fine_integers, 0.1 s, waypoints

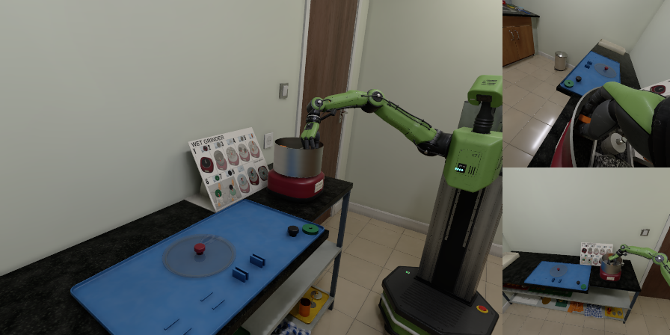R 577 -457 204, -8 23 -97, 98 20 -4, 9, tips 15 34 124, 24 58 126, 6 59 126, -10 43 56. Base. Camera 1623 298 569, -63 -70 -33, -75 66 3
57685,-45653,20363,-18533,-22561,-1874,937,1477,3379,12438,2404,5782,12616,626,5850,12584,-1010,4296,5575,0,0,0

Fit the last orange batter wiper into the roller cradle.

57713,-45653,20188,-18449,-22645,-1960,0,1604,4736,12040,2215,4959,12292,526,5250,12284,-1008,4300,5568,-47,0,-1
